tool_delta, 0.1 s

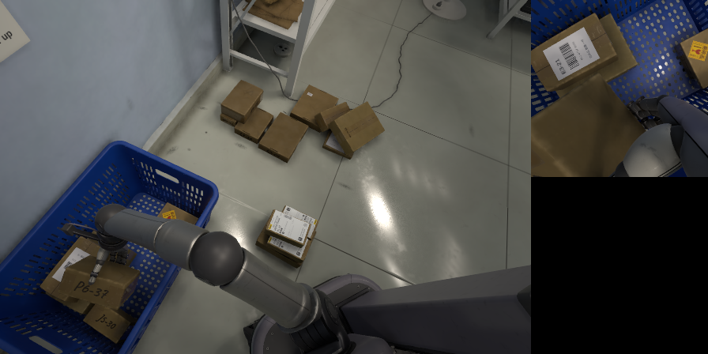R -347 788 98, -30 49 -82, 0 86 51, 81, tips 14 -18 99, 18 94 101, 4 92 104, -10 92 101. Base. Camera 1104, 9 89 45, 100 -10 0

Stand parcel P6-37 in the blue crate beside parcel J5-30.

R503497513510510518500t495511503i500485504m500490501r501489503 B500500500
